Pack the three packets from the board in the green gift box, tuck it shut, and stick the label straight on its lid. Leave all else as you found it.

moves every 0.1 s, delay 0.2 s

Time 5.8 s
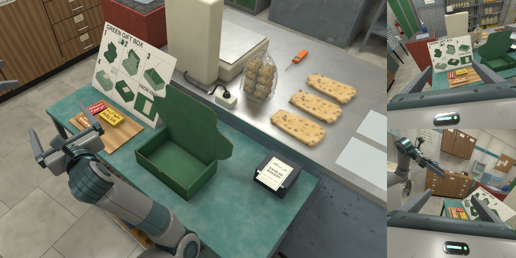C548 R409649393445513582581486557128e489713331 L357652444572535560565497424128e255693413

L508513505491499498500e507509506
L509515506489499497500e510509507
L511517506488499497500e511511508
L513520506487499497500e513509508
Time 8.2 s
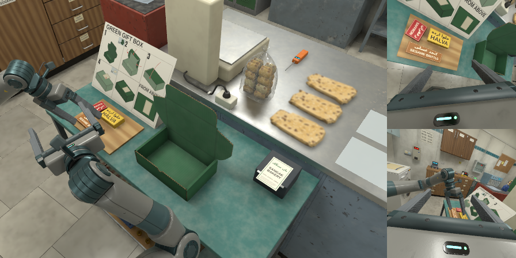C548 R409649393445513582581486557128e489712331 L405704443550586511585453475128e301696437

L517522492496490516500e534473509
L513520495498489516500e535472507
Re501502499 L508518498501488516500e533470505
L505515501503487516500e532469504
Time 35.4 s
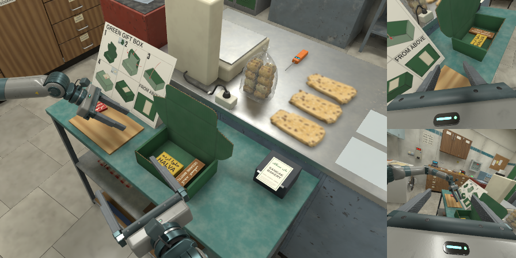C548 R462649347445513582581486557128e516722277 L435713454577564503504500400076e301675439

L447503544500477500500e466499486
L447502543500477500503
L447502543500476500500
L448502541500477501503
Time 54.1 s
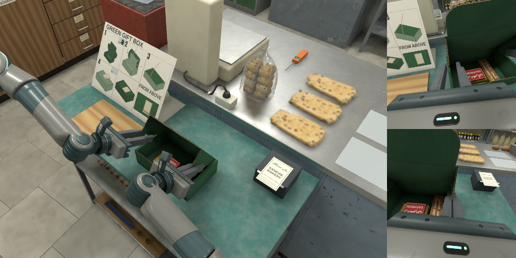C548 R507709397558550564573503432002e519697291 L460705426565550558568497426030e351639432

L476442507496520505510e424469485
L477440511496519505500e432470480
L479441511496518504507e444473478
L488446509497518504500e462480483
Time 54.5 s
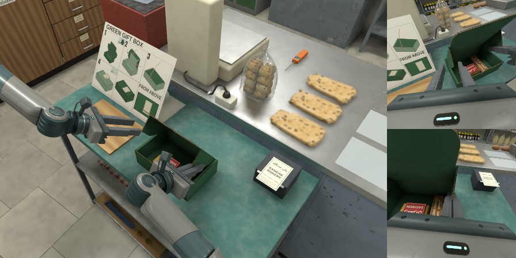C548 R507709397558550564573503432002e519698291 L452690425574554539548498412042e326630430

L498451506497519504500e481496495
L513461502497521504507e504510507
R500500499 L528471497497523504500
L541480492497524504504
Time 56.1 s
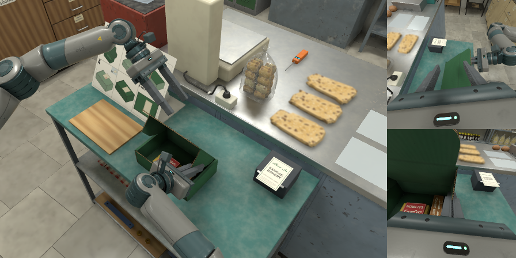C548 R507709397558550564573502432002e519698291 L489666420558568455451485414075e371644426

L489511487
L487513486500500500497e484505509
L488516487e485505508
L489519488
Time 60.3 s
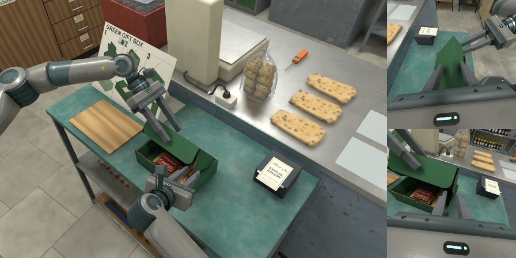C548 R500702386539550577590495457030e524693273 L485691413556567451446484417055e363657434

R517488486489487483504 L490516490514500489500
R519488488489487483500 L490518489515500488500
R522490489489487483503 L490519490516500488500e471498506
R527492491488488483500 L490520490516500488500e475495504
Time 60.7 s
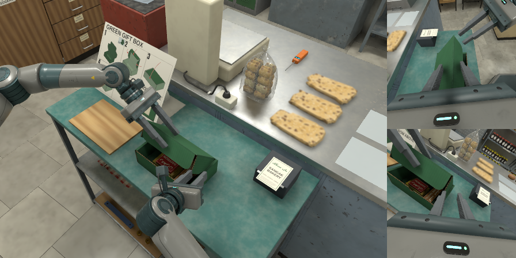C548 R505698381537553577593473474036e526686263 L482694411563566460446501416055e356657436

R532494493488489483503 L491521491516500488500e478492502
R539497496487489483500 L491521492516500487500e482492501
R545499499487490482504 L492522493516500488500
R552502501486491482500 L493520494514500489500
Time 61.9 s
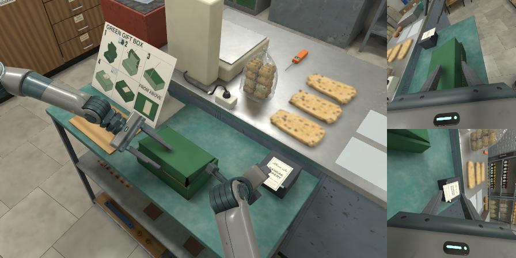C548 R553699380547563562560426530058e526675254 L477709404575561474449530419064e343652438

R503520506490491488500 L497511496481500515500e520522501
R496514504 L498510497483501513500e518522501
R496507502497497496503 L499508498486501511500
hold
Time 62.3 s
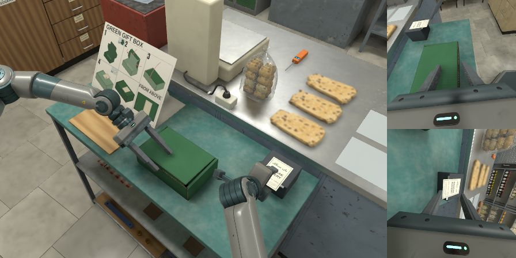C548 R559706382549564559544423547058e526675258 L476712403564567461446503416067e347658438

R498500500 L499501499496500504500
L498489500
L496477504500498501500
L487467514500496499500
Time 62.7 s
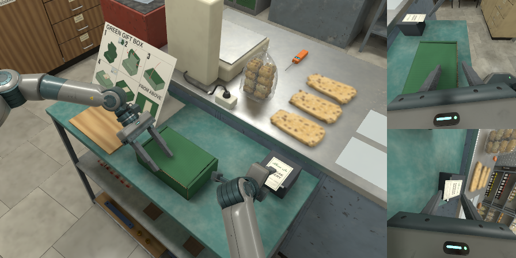C548 R558707383550564558542423549061e526675259 L476714403558567454446490417067e351662438

L476466526501493498500
L466470536502491497500
L462475541503490497497
L460478544503489497500e451491501
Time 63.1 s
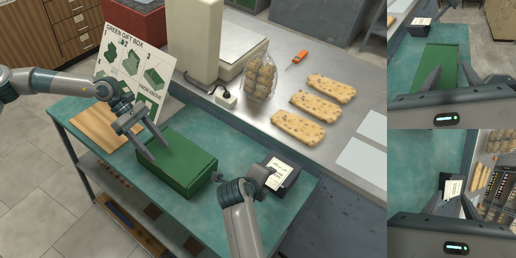C548 R558707383550564558542423549061e526675259 L471704408561567458450491414067e346658438

L460480544503489497500e452492499
L460480544503489497500
L462480542503489497496
L466483536502491498500
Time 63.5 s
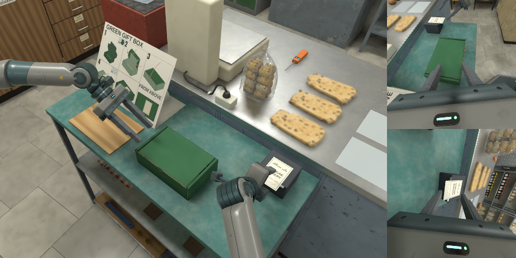C548 R558707383550564558542423549061e526675259 L458697423568566469461496408064e329654439

L473486528502493498500
L483492517501495499500
L492495508
hold
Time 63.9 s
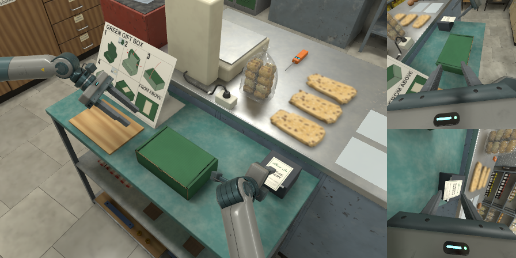C548 R558707383550564558542423549061e526675259 L448691436573564478471499404060e315654438

hold
hold
R505506506
R510513512500501500500
R514518516
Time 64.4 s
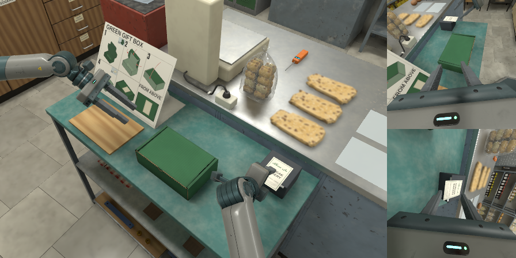C548 R558707383550564558542423549061e526675259 L447691437574564479473500404060e313654438

R513517516
R509510511500500500500
R503504504500500500460 L499499499
R498497498500500500460
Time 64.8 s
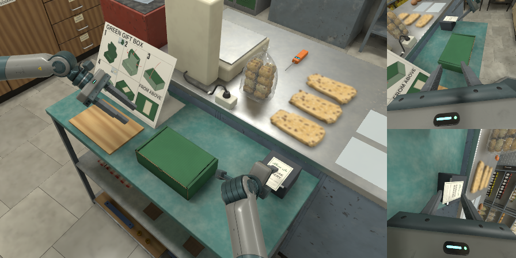C548 R562712388550564558542424548061e526678264 L447691437574564479473500404060e313654438

R495494495500500500460
R499494498501500499475
hold
hold
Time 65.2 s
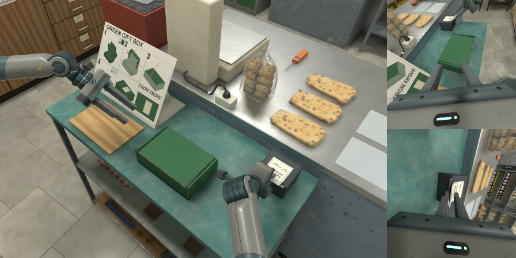C548 R563712388550565558543424549015e526678264 L446691437574564479473500404060e313654438

R498497498500500500500
hold
hold
hold
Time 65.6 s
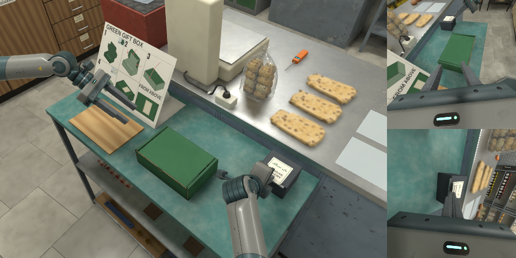C548 R563712388550564558542423548000e526678264 L447691437574564479473500404060e313654438

hold
hold
hold
hold
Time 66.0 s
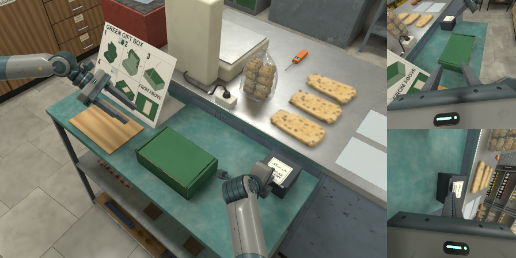C548 R563712388550564558542423548000e526678264 L447691437574564479473500404060e313654438

R502489502
R504478505
R506467507
R507467508
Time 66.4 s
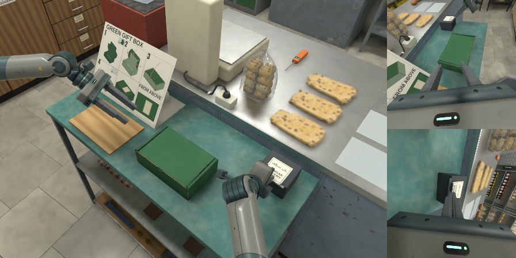C548 R563712388550565558543424549000e526678264 L447691437574564479473500404060e313654438

R506464507
R503463505
R493462502
R481465500
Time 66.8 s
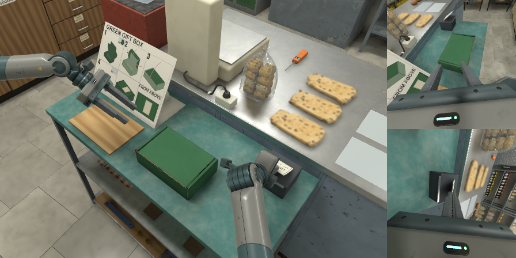C548 R565701390550565558542424549000e526673268 L447691437574564479473500404060e313654438

R462474502e497483509
R446486508
R436496513
R433500516
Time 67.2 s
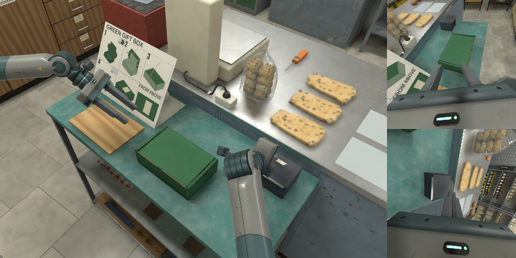C548 R560690391550564558542423548000e525668270 L447691437574564479473500404060e313654438

R432501516
R431501516
R431501515
R432501515
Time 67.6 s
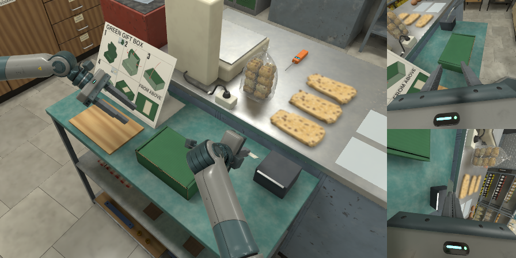C548 R538689397550564558542423548000e524665277 L447691437574564479473500404060e313654438

R432501515e486492541
R432501515e483489543
R432501515500499500500
R435501514
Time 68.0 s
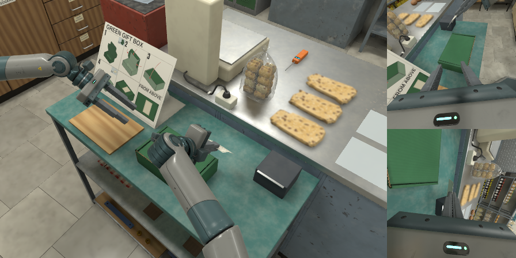C548 R515690403550564558542423548000e520663290 L447691437574564479473500404060e313654438

R446504511
R461507508
R478507504
hold
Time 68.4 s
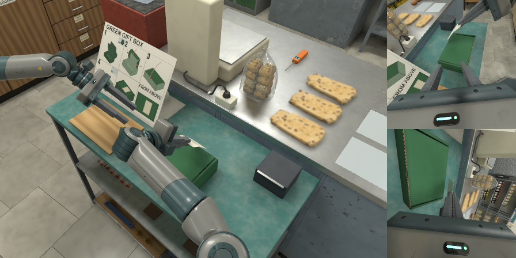C548 R493690408550564558542423549000e514659304 L446691437574564479473499404060e313654438

hold
hold
hold
hold
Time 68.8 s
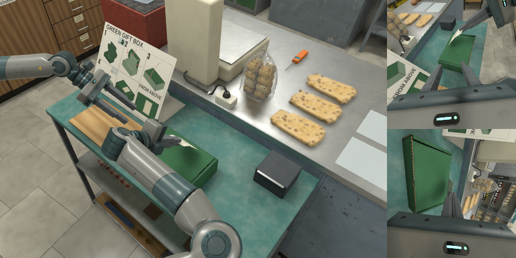C548 R488692410550564558542423549000e511660309 L447691437574564479473499404060e313654438

hold
R501499498
hold
hold
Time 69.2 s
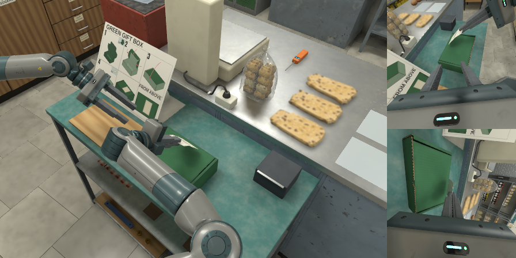C548 R488692410550564558542423549000e511660309 L446691437574564479473500404060e313654438

hold
R502507499 L512502494500502500500
R502515499 L527506489501503500492
R500521496 L544510483501505501500e547498504
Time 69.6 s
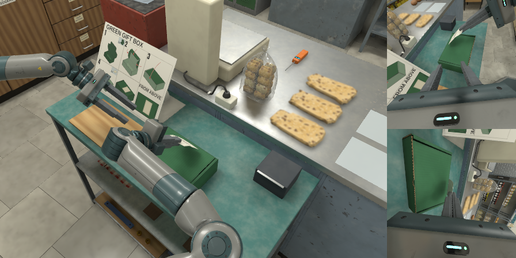C548 R488692410550564558542423549000e512660308 L446691437574564479473500404060e313654438

R497522492 L554513480501506501485e557499503
R493521488 L559514478500506501500
R490521487 L561515477500507500486
R490522488 L562515476500507500500
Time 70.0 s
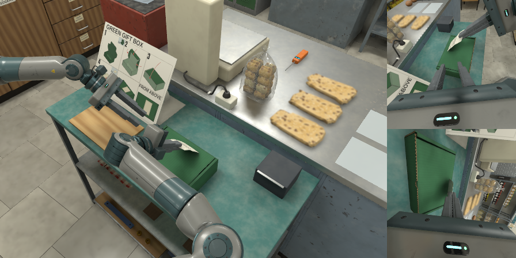C548 R488698409550564558542423549000e512663308 L458694433572565475468500405039e325653439

R492524490 L561516476501507500487
R495524493 L560518477501506500500
R496521494 L556521477501505500488
R497514496 L543525480
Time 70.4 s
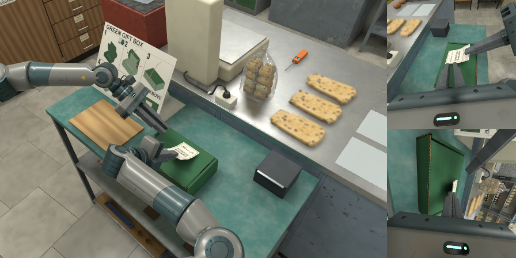C548 R485706405550564558542423549000e513668308 L479700425569566469460499408012e348656438

L528529485
R499501498 L513529491e516515497
L504526496
L501517498
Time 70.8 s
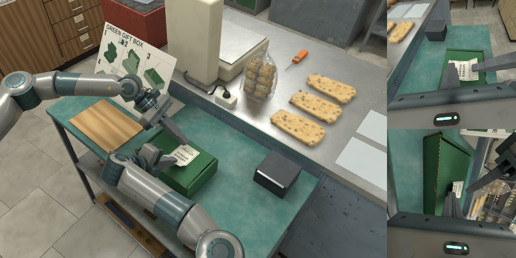C548 R484712404550564558542423549000e513672308 L495708418567566466455499411000e365662434

R499499499500500501514 L499509499
hold
hold
hold
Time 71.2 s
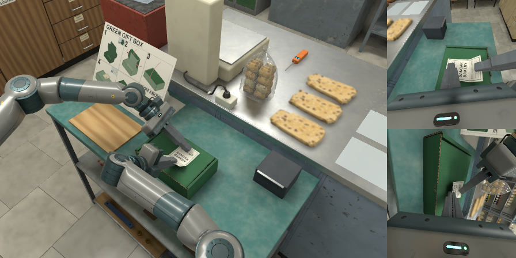C548 R484712404550564558542423549002e513672308 L497714417568565467456500410000e366665434

hold
hold
hold
hold
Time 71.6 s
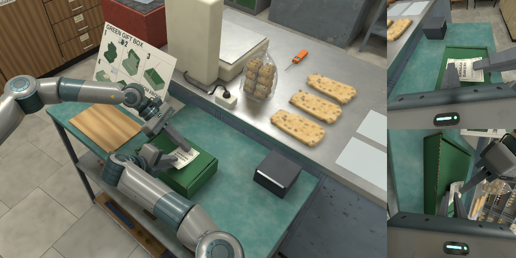C548 R484712404549564558542424549014e514672308 L497714417568565467456500410000e366665434

R499499501
hold
hold
L499505499
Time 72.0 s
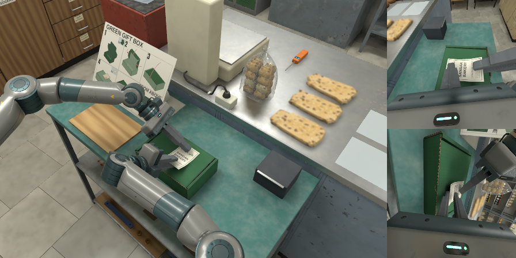C548 R484712404549565558542424549014e514672308 L497714417568565467456500410000e366665434

hold
hold
R496494494
R491488488
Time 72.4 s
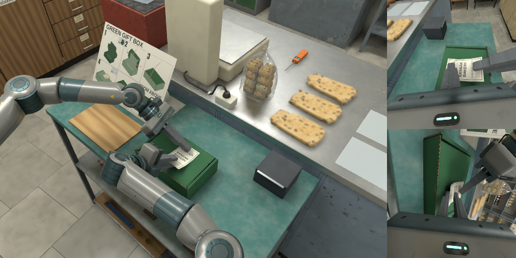C548 R484712404549564558542424549014e513672308 L497714417568565467456500410000e366665434

R487480482
R487476477500500501500 L499503499
R503473471500500505500 L499493499
R521473466501500509514 L497484497
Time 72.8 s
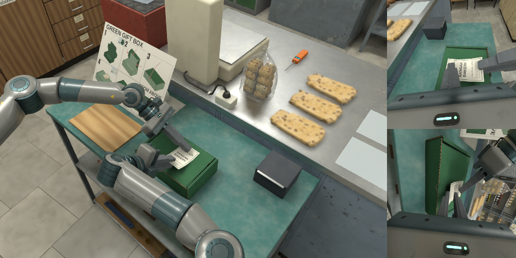C548 R481709401549564559542424549014e513670308 L497714417568565467456500410000e366665434

R538473463501500513500 L489482485
R543474463502500514514e526497427 L479488473
R539478468502500513500 L479506475
R532483475501500510508 L487518486
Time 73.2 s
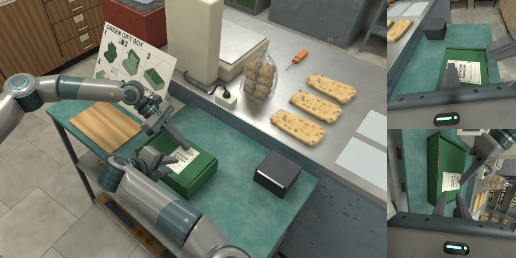C548 R486700391544568559549427548028e519666295 L496711416568566467456500410000e365662434

R520490486501500506500 L495520495
R510495494500500503500 L499511500
L498493500
L496483497
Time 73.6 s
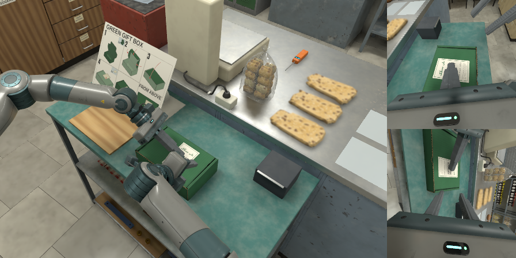C548 R498694381534572560558433547049e524666276 L491714410568566467456500410000e360661436

L488481486
R499499499 L479488474e484483501
L479506475e487491502
L486520485500501500500e495503502
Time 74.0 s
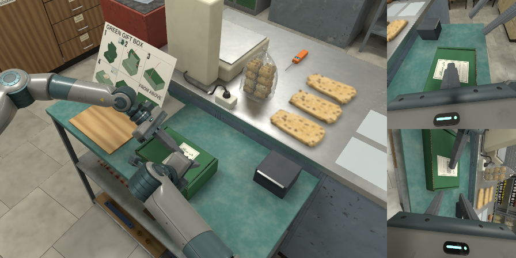C548 R499694381534572560558434547049e524666274 L490711409568566467456500410000e359659436

L495520495
hold
hold
hold
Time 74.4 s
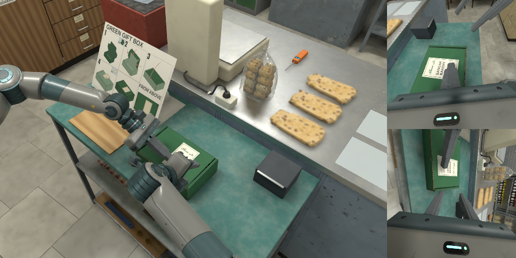C548 R498694381534572560558434547049e524666274 L485715403568566467456500410000e355657436

hold
hold
L499494500
L499483500
L498473500
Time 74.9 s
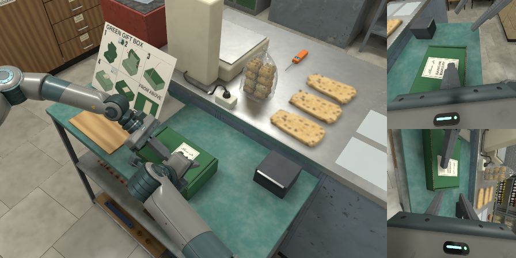C548 R498694381534572560558434547049e524666275 L485715403568565466455500411000e355658436

L494467501
L483466506
L472467513500500500519
L462470518
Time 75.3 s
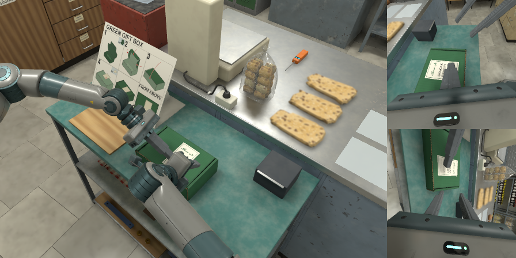C548 R499694381534572560558434547049e524666275 L484708403567566466455500411000e354654436

L459473520500500500532
L462478518
L470483514
L481490508
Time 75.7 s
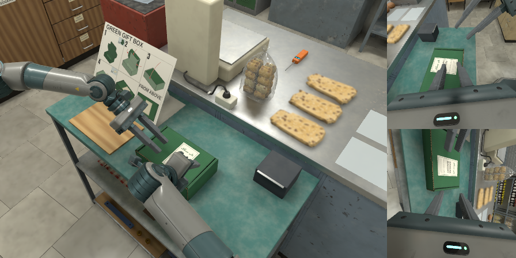C548 R498694381534572560558434547049e524666274 L474698409568566467456500410049e343651437

hold
L497498500
hold
hold
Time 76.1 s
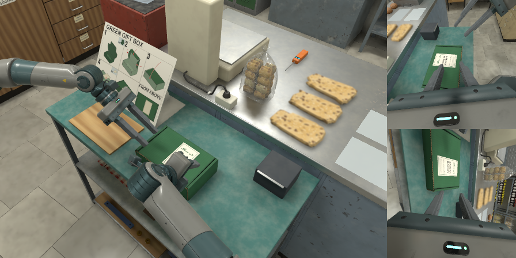C548 R498694381534572560558434547049e524666274 L466694413568566466455500410050e335651438

hold
hold
hold
hold
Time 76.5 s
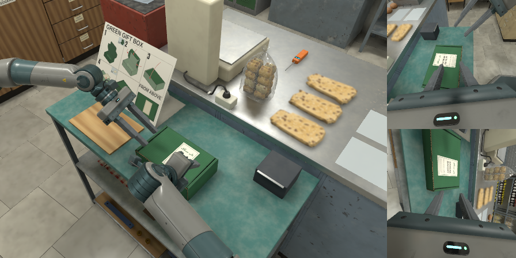C548 R498694381534572560558434547049e524666274 L466693413567566466455500411050e335651438

hold
hold
hold
hold
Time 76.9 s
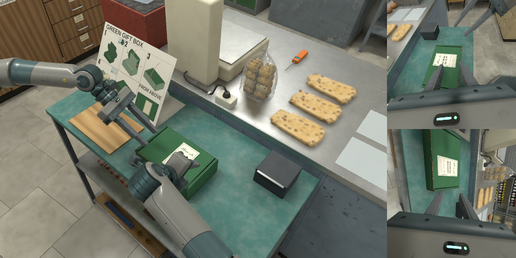C548 R498694381534572560558434547049e524666275 L466693413567566466455500411050e335651438

done
